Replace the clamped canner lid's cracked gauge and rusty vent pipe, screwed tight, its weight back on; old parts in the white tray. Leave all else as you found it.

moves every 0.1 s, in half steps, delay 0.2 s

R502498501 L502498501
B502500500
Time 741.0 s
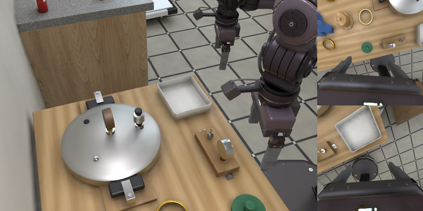C544 R549656466500600500501500600110e637613479 L550631355500600500501500600110e605534314

B507501501
B514502503
B520503504
R496502501 B527504504
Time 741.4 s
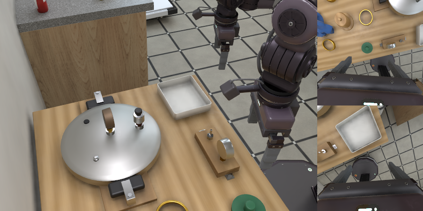C544 R546656466500600500501500600110e634613478 L548630354500600500501500600110e602534313

B532505505
B537505507
B541506507
B544506507
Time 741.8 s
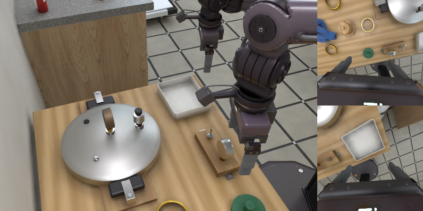C544 R531656462500600500499500600110e619613476 L534631350500600500499500600110e590534310

B546507508
B548507509
B548507508
B547506508
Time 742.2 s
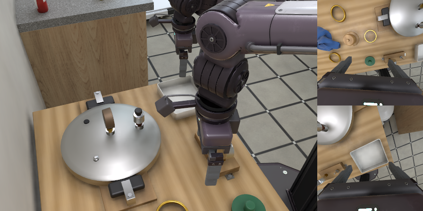C544 R510656455500600500497500600110e597613472 L516631344500600500497500600110e573534305

B546506508
B543506508
B540506507
B536505506
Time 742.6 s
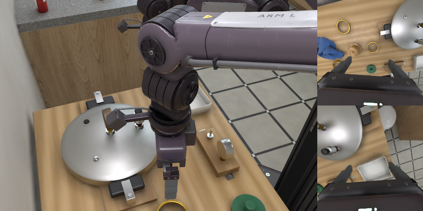C544 R488656449500600500494500600110e576613467 L497631338500600500494500600110e555533300

B531504505
B525504504
B519503504
B512502503
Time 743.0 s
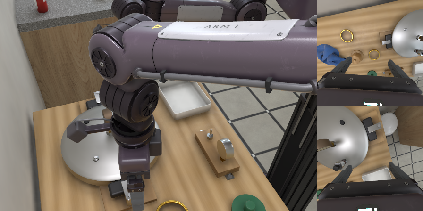C544 R474657444500600500493500600110e561613464 L485631333500600500493500600110e543533296

B506501501
hold
hold
hold
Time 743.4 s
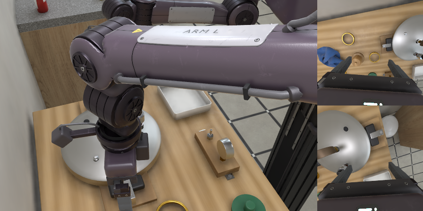C544 R471656442500600500492500600110e558613463 L482631331500600500492500600110e541533295

hold
L499500502
hold
hold
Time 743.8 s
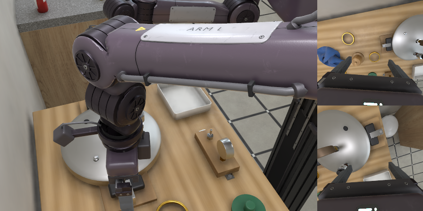C544 R471656443500600500492500600110e558613463 L482631331500600500492500600110e540534296

hold
R499492502496488516474 L520504517500508500460
R494486500493472533500 L538512531500518500460
R491480498489460547500 L557520546498528501460
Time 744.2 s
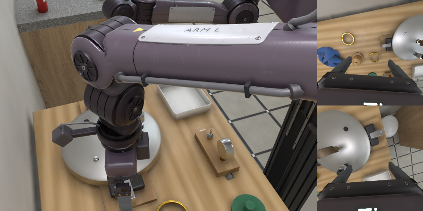C544 R470656442495600499488500599110e559613464 L483631333500600500495500600110e541534295

R491474496483454557500 L569526557498534501500
R490472493476450559500 L572530562500538500460
R488470489471448556500e555498490 L570528561500538500466e489508505
R490470480470444546500e508498479 L569528559500536500500e484508511
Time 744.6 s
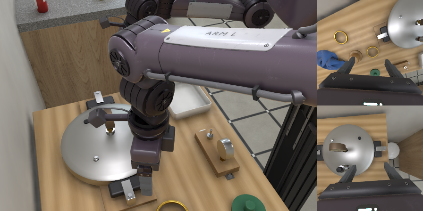C544 R468651441460589479455501589084e575615469 L497637344500600499520501598075e541536295

R494472466472440533500e459502489 L567528558502536499500e481512512
R495480445489434512500e402500535 L567530560502538499500e474516518
R497488434510430493500e353486582 L569530559500536500500
R496494445525442486500e348466592 L561524551500532500500
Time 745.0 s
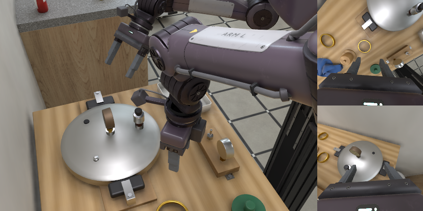C544 R467646435455572447424500565084e575614467 L510643355500600500543500590056e539538297

R499500461532456487500e362446590 L549518540500526500500
R502502464532462489500e363426580 L546516537500522500500
R500502465533464490500e363408550 L547516534500522500500
R498502465536464494500e367396514 L548518536500522500500
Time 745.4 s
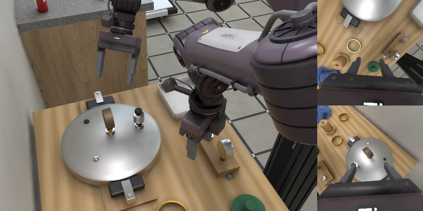C544 R466645421487586450403499525084e538604489 L523649367500600499564501576056e530543303

R494502464536462496500e373388479 L547518539500524500500
R491502461539458499500e385384440 L552520543502528499500
R489500453543452504500e401380397 L563526551502532499500
R488496458542454507500e432396380 L571528557500536500500
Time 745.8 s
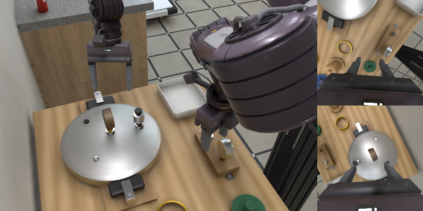C544 R464646413502597475400500495084e511580486 L534653376500600500578500563056e523548311

R489492470531466508500e464426398 L573528558501536502500
R496494485519478507500e484460432 L563524552501532502500
R499496496507490504500 L547516540500524500500
L529510527500514500500
